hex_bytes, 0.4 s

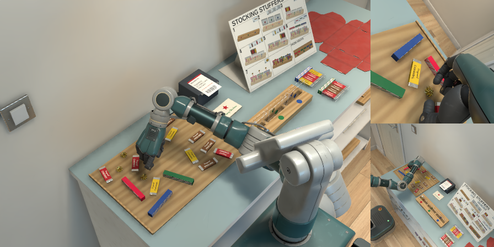R -120 1080 849, -7 100 2, -41 -1 -91, 16, tips 17 25 106, 17 69 108, 6 43 74, -10 40 66, -22 39 59. Base. Camera 1149, -1 73 69, 100 2 0

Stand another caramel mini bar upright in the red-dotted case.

7DD85B9868008AB7CAD49800800800800800800800800800800800800800800800800800800
